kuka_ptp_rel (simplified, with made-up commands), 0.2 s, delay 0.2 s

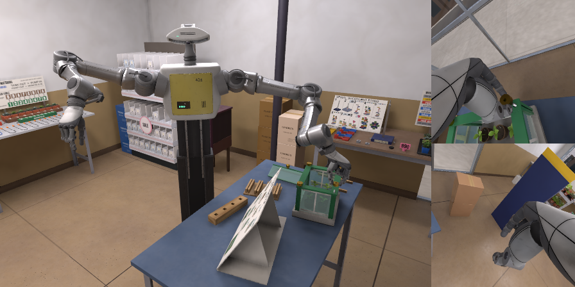R joints 51 109 -60 136 59 -54 72, 521 -453 440, 0 0 -100, 98 -21 0, 21, tips 14 24 134, 17 77 136, 7 47 80, -11 43 71. L joints 27 79 -49 102 44 -78 111, 555 607 216, -3 -8 -100, -29 -95 9, 10, tips 16 -33 134, 16 -68 135, 7 -49 68, -11 -47 60. Torso joints 899. Base. Camera 1614 0 851, -93 7 -37, 9 100 -2

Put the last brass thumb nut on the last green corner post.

R: GRIP(21.1)
L: PTP_REL {A1 -0.26, A2 -0.48, A3 -0.29, A4 -0.15, A5 -1.06, A6 0.08, A7 0.51}
L: GRIP(0.0)
